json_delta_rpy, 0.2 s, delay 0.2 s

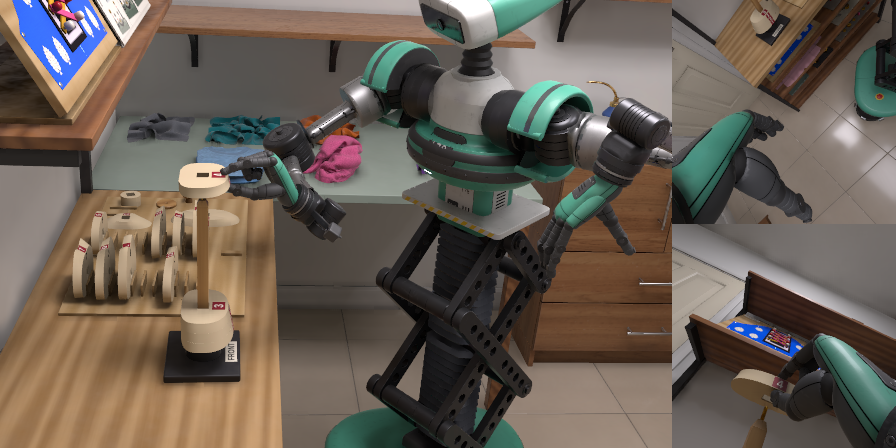R 618 -54 371, 94 -35 1, -1 -1 100, 4, tips 15 32 124, 16 59 126, 6 44 63, -10 42 56, -22 42 51. L 338 494 362, -23 27 -93, -60 72 36, 96, tips 15 12 123, 21 -106 124, 4 -106 125, -13 -107 122, -28 -104 102. Base. Camera 1418 1063 910, -63 -66 -41, -74 67 6

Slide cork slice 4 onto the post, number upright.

{"right": {"position": {"x": -0.1, "y": -1.2, "z": -13.4}, "rotation": {"roll": -0.8, "pitch": -0.9, "yaw": -0.5}, "grip": 0.00}}
